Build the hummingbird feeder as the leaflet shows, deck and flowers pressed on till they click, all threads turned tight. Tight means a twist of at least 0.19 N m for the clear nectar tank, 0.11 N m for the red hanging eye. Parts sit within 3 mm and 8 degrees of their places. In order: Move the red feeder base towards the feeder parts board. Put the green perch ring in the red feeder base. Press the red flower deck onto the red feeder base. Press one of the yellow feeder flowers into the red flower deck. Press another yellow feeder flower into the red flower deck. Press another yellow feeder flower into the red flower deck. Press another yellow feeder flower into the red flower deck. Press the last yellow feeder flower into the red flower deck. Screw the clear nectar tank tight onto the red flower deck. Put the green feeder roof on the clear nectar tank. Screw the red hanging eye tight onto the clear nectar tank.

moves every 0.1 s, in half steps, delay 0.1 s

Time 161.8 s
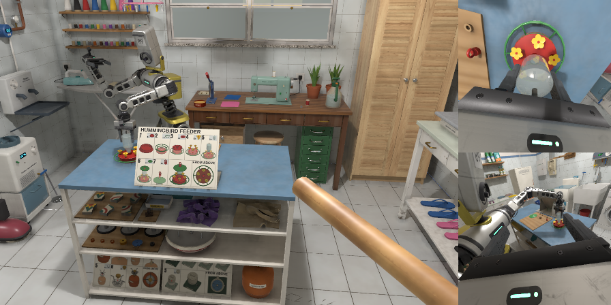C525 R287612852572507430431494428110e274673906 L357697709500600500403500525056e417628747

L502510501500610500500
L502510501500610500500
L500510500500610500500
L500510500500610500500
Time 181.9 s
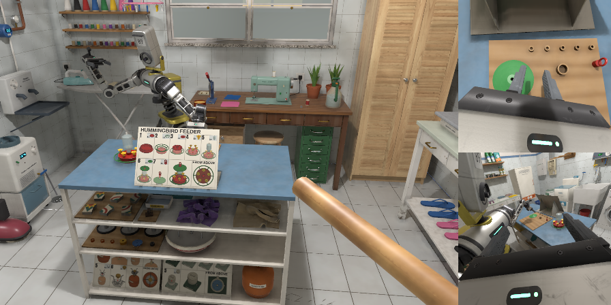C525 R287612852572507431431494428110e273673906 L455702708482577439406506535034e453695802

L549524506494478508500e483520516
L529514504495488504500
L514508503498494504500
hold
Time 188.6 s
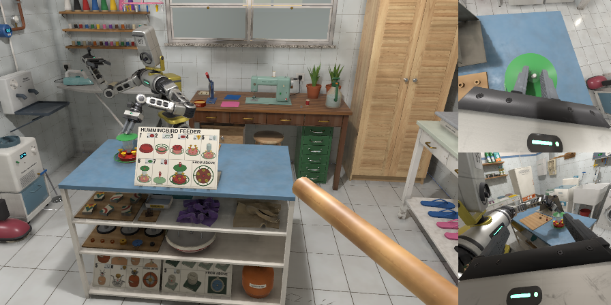C525 R287612852572507430431494428110e273673906 L357683707466573440413500550024e442664758

hold
hold
L500502500
L500500500500500500510
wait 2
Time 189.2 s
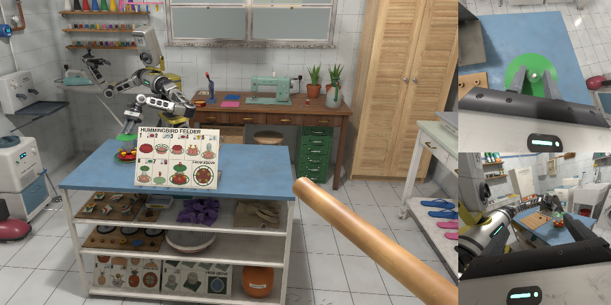C525 R287612852572507431431494428110e273674906 L357683707466573440413500550034e442664759

hold
L502496501
L506480501505498498500
L518468500511496497503
L548474496518492492500
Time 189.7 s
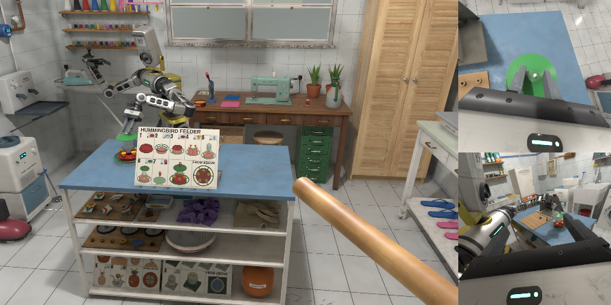C525 R287612852572507431431494428110e273674906 L358680707467574442413500549034e442663758

L574496494527490487504
L582520494532490487500
L582538494533488486500
L580552495533488486500
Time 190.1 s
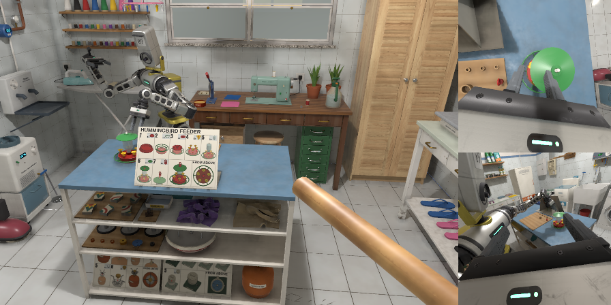C525 R287612852572507431431494428110e273674906 L373680706477587456409497542040e442666759

L574558497533488486500
L568564500533488486500
L563568502533488486503
L557572503530488486500e513488505
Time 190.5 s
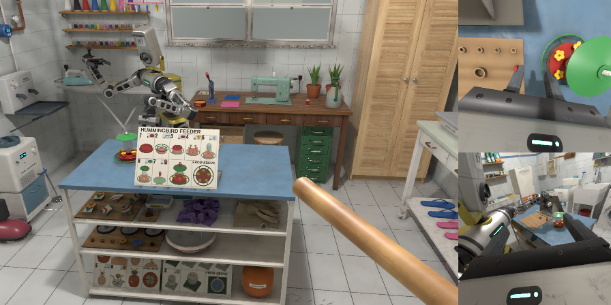C525 R287612852572507430431494428110e273674906 L389693706489597478406497533040e444670762

L551570507529488488500e512482502
L538552509522490489500
L523536508515494492500
L511520506509496496500
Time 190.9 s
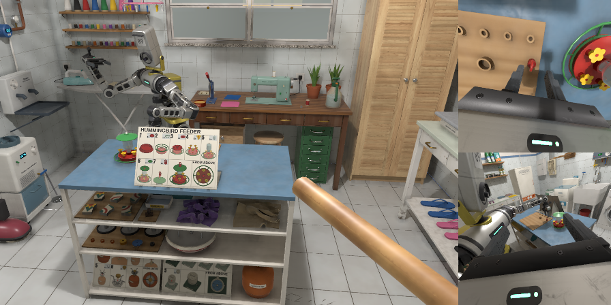C525 R287612852572507430431494428110e274673906 L399707708498600497403499525043e446668763

L504508502
L502502501
hold
hold
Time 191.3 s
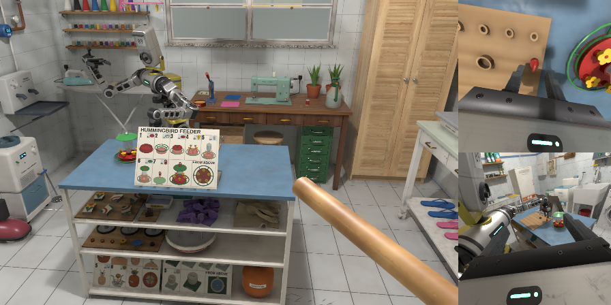C525 R287612852572507430431494428110e274673906 L400709708500600500403500524043e446668763

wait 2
L499518497
L500536496
L501544498
L501542498
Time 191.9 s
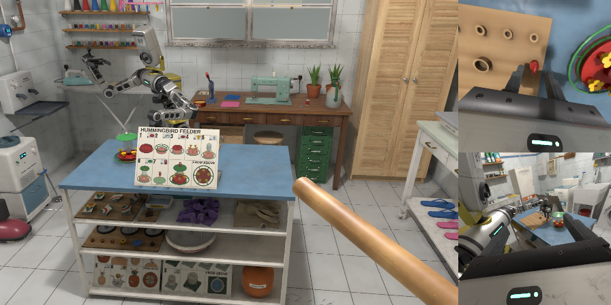C525 R287612852572507430431494428110e274673906 L400713708500600500403500524043e446668763

L500532500
L500520500
L500510500
hold
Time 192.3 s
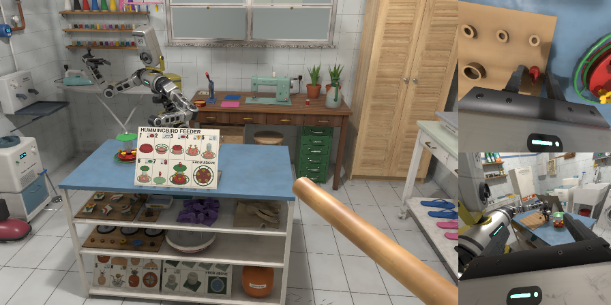C525 R287612852572507430431494428110e274673906 L400720708500600500403500524043e445670764

hold
L500500500501500498460
L500500500501500498460
L500498500500500500460
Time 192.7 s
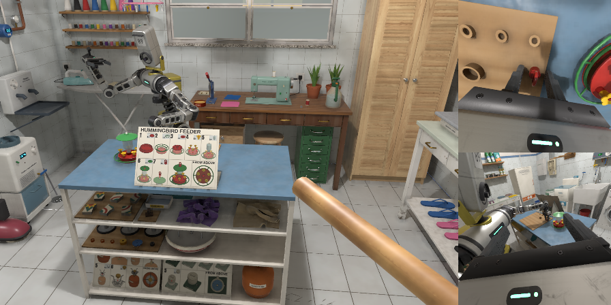C525 R287612852572507431431494428110e274673906 L400720708500600500403500524041e445670764

hold
hold
hold
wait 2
L495472502500494500500
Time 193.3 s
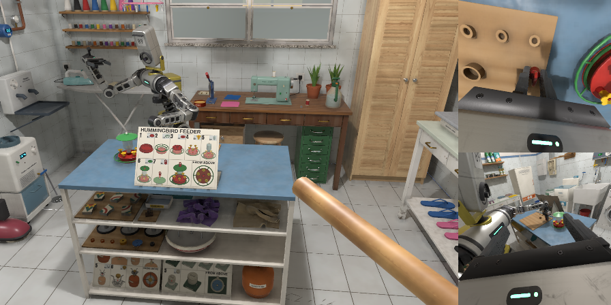C525 R287612852572507431431494428110e274673906 L400720708500600500403500524021e445670764

L486444501500484500500
L471424503500476500500
L458416502500470500500
L449416502500466500500
